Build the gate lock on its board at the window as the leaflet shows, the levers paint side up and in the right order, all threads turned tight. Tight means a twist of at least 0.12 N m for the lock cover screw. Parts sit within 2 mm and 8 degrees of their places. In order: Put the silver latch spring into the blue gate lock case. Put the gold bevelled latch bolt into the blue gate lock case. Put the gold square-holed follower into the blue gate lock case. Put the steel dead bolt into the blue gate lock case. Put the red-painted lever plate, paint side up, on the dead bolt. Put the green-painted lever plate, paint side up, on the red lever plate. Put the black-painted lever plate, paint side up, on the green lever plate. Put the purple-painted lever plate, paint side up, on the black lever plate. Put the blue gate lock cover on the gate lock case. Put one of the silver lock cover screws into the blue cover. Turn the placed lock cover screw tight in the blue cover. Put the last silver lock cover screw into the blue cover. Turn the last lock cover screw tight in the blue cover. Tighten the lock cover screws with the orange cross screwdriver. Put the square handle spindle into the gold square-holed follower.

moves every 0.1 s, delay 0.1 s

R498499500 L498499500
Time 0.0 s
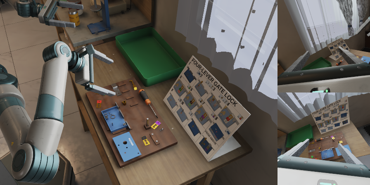C547 R473688447557573538509540409128e429670343 L427676543599507486486512402128e303683614

R498496500 L498497500
R498490500e502492501 L498490500e500492500
R498481500e501482501 L498481500e500483500
R498471500e503475502 L498471500e500473500
R498466500e504472503 L498467499e500468500
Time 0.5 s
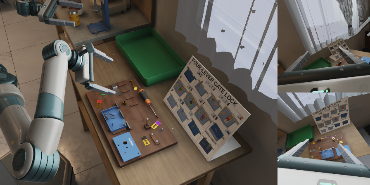C547 R473686447557573538509540409128e429668343 L427674543599507486485512402128e303681614

R498468500e505474503 L498468500e500470500
R499470500e503473502 L499470500e501471500
R499471500e502473501 L499471500e500473500
R499472500e501473501 L498472500e500474500
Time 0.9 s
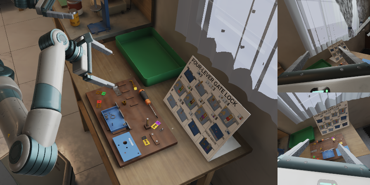C547 R473676447557573538509540409128e430659344 L427664543599507486485512402128e303671614

R498475499e500475500 L498476500e500477500
R498483499e498478498 L498483500e500484500
hold
hold
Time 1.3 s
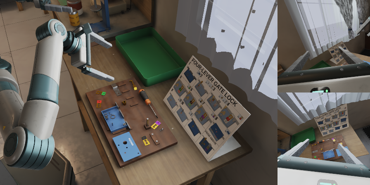C547 R473667447557573538509540409128e429649343 L427655543599507486485512402128e303662614

hold
hold
hold
B495502500
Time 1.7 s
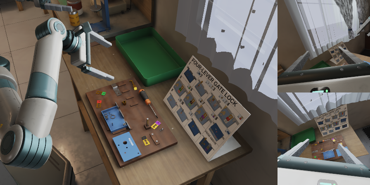C547 R473667447557573538509540409128e429649343 L427656543599507486485512402128e303662614

B483506500
B469510500
B462512500
B466511500
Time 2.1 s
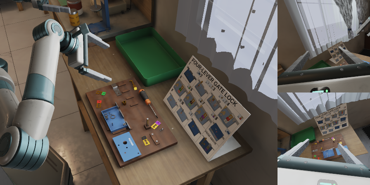C547 R469668445556574538509540409128e423649339 L423656541599508486485512402128e298662611

B480507500
hold
hold
hold
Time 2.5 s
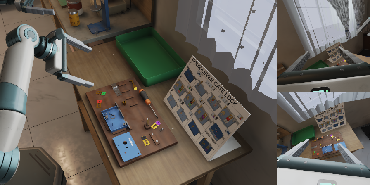C547 R457666438557573538509540409128e415649335 L411655534599507487486512402128e289662606

L498499499
hold
hold
hold
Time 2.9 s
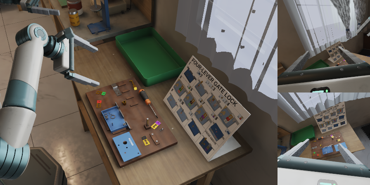C547 R459667439557573538509540409128e414649335 L413655535599507486485512402128e289662607

hold
hold
hold
hold
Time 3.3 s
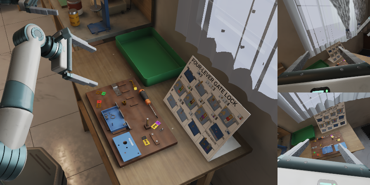C547 R459667439557573538509540409128e415649335 L413656535599508486486512402128e289662607

hold
hold
R498500501
R498501503500499501500
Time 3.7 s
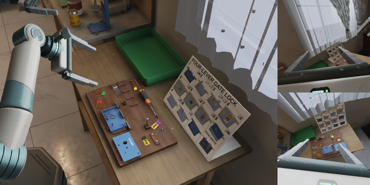C547 R459667439557573538509540409128e415649335 L412655535599507486485512402128e289662607

R495503506500497502500 L499500500
R491504510501494503500e501499501
R487507514501492503500e499497499
R484508518502490504500e499496500
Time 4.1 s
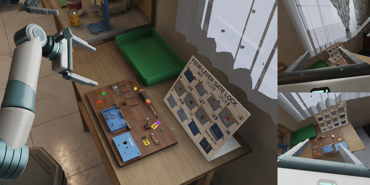C547 R458668441554574540512541409128e415648335 L413656535599507486485512402128e290662607

R480510523503488506500e500496500
R477511527504486507500e501496501
R474511530505485508500e502495502
R470510532507484509500e501495502
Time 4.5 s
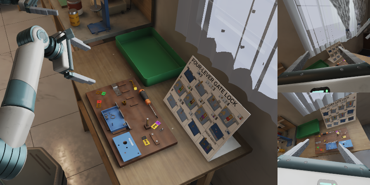C547 R453672447545576547520544412128e415647335 L413656535599507486486512402128e290662607

R467509533508483510500e501494502
R464507535511482511500e499494501
R463503537513482511500e500493502
R463499538515483512500e501493502
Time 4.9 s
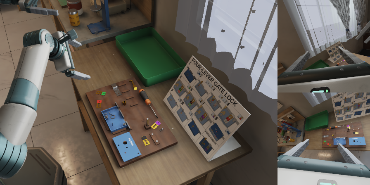C547 R442675459524575562531555422128e415645336 L413655535599507486486512402128e290662607

R464494539517484511500e502492503
R467489539519485511500e504494504
R472484539522486510500e505496504
R479478538525488509500e506498505
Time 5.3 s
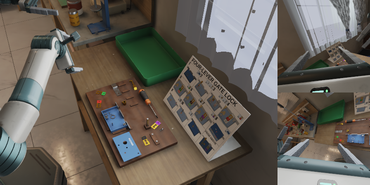C547 R431674472503563577536571440128e416642337 L413656535599507486486512402128e290662607

R488474537527492506500e508501506
R499471534528496503500e509503506
R510471531528500500500e511505507
R522474526526505498500e512508507
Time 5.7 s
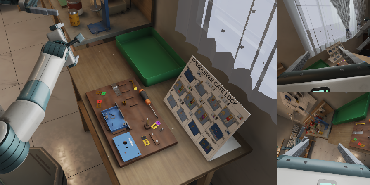C547 R428666484491538592535588467128e418643339 L413656535599507486486512402128e290662607

R532480521523509496500e513510507
R541486516519513494500e514512508
R548495510515516492500e514513508
R553504505511520491500e513512508
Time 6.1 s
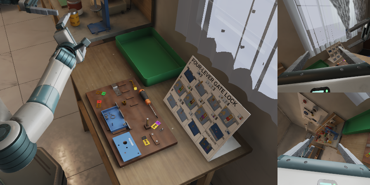C547 R436660490499516599536592485128e421645340 L413656535599507486485512402128e290662607

R556514500506522490500e513513509
R558525495501524490500e513512510
R558535490495524490500e512513508
R556545485490524491500e512513509
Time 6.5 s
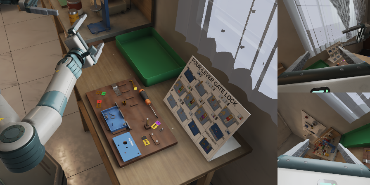C547 R457665491526506596543589483128e426650343 L413655535599507486485512402128e290662607

R552553480485524492500e512513510
R547561476481523493500e512512508
R540567472477521495500e512512510
R533570468474518496500e511512510
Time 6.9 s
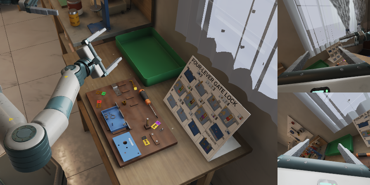C547 R474682485550517585543580458128e429654346 L413656535599507486485512402128e290662607

R526572465472516497500e510515507
R519572462470513498500
R512571461469510500500
R505567460469508502500
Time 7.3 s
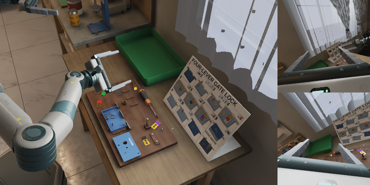C547 R483703475564535569537564433128e431657347 L413656535599507486485512402128e289662607

R499563460470506503500e509512508
R495558460471504504500e507513506
R491553462472502504500
R489547464474500505500
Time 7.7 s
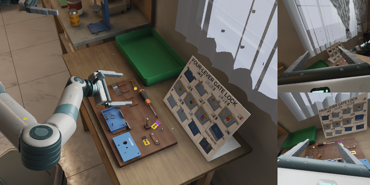C547 R484726461567559546530535411128e434661350 L413655535599507486485512402128e290662607

R487541467476499505500
R487535471479498505500
R487529475482498505500
R488523478485498504500
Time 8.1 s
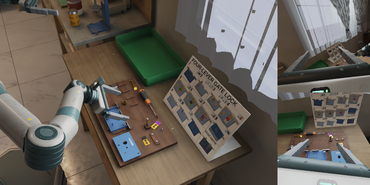C547 R480740451563572529530512405128e435663351 L413656535599507486485512402128e289662607

R490517482488499503500
R492512487492499503500
R494507492495500502500
hold
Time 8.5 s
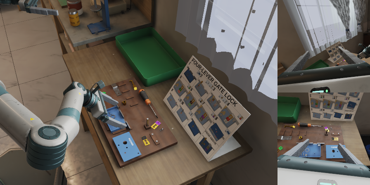C547 R478746445559578521531501405128e436663352 L413656535599507486485512402128e290662607

hold
hold
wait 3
R497498500
R497497500
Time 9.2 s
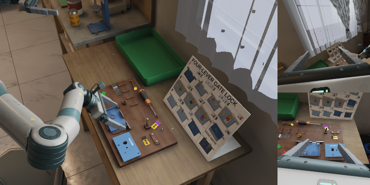C547 R477747444559578519531500405128e436664352 L413656535599507486485512402128e290662607

hold
hold
hold
R501499500500500500460
R510498502503505503460
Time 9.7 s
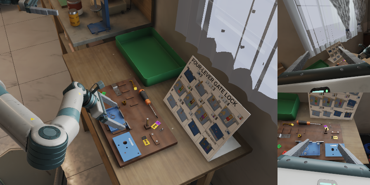C547 R477746444559578519531500405128e436664352 L413656535599507486485512402128e290662607

R521499503507512506460
R532502505514524512460
R539506506520535517460
R540508506523544520475
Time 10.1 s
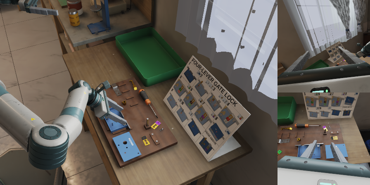C547 R484747445555581517515511402038e438666354 L413655535599507486486512402128e290662607

R538508506524548521500
R534508505523551521500
R532508505521552521500
R531508505519554520500e518519528
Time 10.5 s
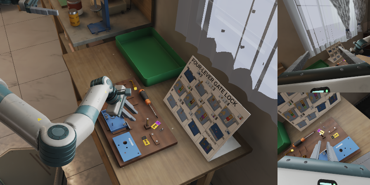C547 R497750447543589514459533415025e442672360 L413656535599507486485512402128e290662607

R530509505517555520500e518521531
R530508505515556519500e518520533
R530509504513556518500
R530509504510557517500
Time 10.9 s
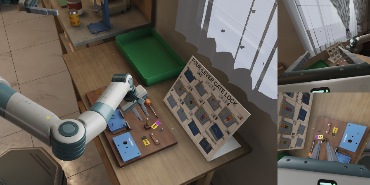C547 R507754449529595509412530463025e448678370 L413656535599507486486512402128e289662607

R531510504508557516500
R532512505506558516500
R533514505504557515500
R534516505502555513500
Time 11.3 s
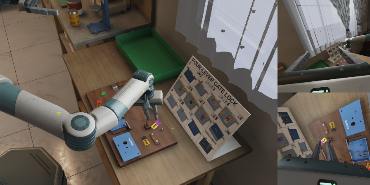C547 R518757450514599505405512527025e453686385 L413655535599507486486512402128e289662607

R534517505500551512500
R531520504498541509500
R525523504498528506500
R517520502498515502500
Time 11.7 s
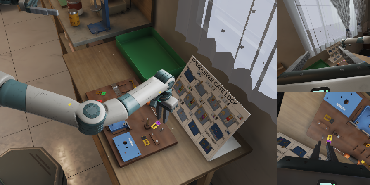C547 R529764452501600501432499573025e458691406 L413656535599508486486512402128e289662607

hold
hold
hold
hold
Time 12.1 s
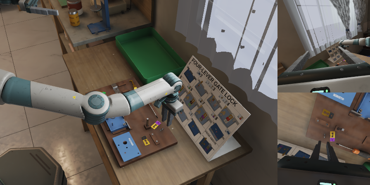C547 R533768452500600500439500579025e458692411 L413656535599507486485512402128e290662607

hold
R493503496500498500500
R488507493500496500500
R484513489500495500500
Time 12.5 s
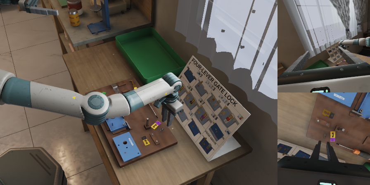C547 R532769452500600500438500579025e458693409 L413656535599507486485512402128e289662607

R485517489500495499500e497505483
R488519492500496500500
R492517495
R496511499
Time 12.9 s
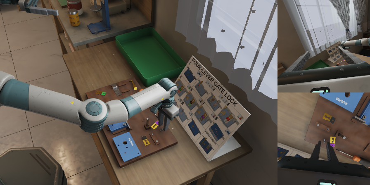C547 R528774448500600499434501575025e456694403 L413655535599507486485512402128e289662607

R497506500
hold
hold
hold
